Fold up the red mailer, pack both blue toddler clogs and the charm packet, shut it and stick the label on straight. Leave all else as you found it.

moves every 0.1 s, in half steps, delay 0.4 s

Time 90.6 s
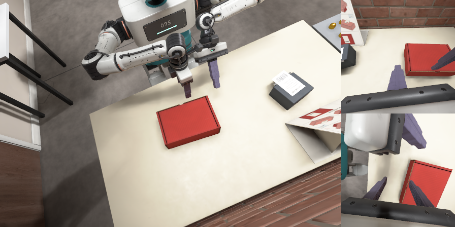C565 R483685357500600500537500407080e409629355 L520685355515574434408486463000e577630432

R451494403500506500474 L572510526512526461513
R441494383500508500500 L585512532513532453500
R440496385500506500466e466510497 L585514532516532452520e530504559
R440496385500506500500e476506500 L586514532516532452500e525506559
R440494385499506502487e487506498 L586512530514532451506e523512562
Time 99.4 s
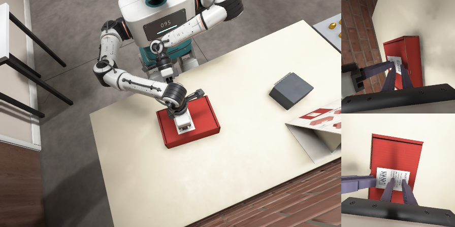C565 R481695318500600500527500404027e415637353 L476690337521562425483578560017e531623402

R497526512 L605472530516506512500e616510591
R498526504 L603470529514506513513e602516597
R500516500 L605472530514508513500e589524600
R500512500 L597474529515508511500
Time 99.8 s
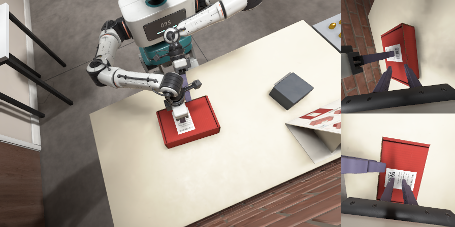C565 R479692325500600499527499404027e409636352 L490685344513570430481571568044e552622411

L561484516
L520496505504500502500
L501502498
hold
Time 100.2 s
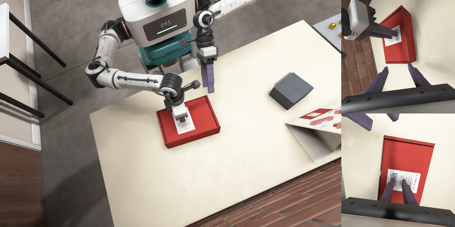C565 R478695327500600499527499404027e408637352 L513678351502578438478561576070e575626432

hold
hold
hold
L500502496
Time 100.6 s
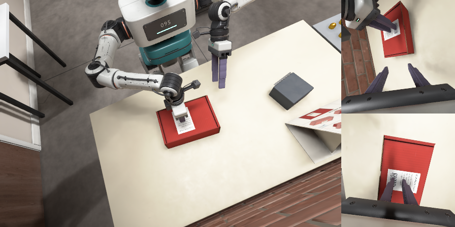C565 R478695327500600499527499404027e408637352 L520676353498581441478557579070e580628439

hold
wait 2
R498484499
R491456500502500501514
R457438502496500498500
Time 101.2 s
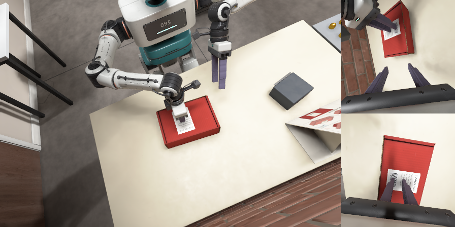C565 R478695327500600499527499404027e408637352 L520676353498581441478557579070e580628439

R420440504490500497528e415468510
R401444504487500496500e392470517
R396448504487500496531
R394452505487500496500
R399456503487500496500
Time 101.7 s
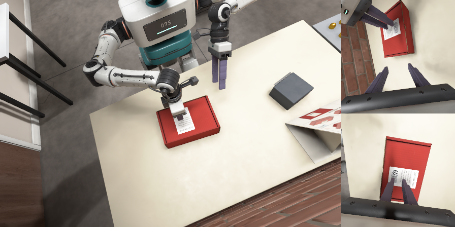C565 R475688327500600498527498404027e404634352 L520677353498581441478557579070e580628439

R437472503
R479490501
R500502500501500503500
hold
